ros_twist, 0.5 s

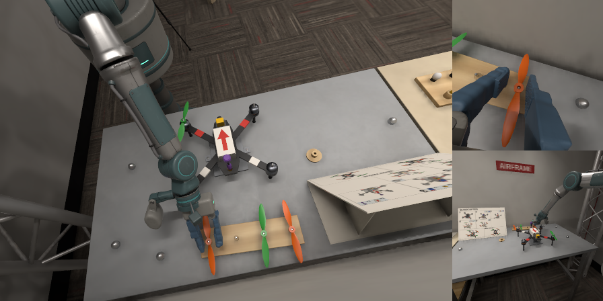R 878 -41 45, 70 -19 -69, -28 -96 -2, 35. Base. Camera 968 73 684, -45 10 -89, 45 89 -12

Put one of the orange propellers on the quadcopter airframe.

twist: {linear: {x: 0.004, y: 0.005, z: -0.004}, angular: {x: 0.00, y: 0.00, z: 0.00}}
gripper: {position: 0.035}
cmd_vel: {linear: {x: 0.000, y: 0.000}, angular: {z: 0.000}}
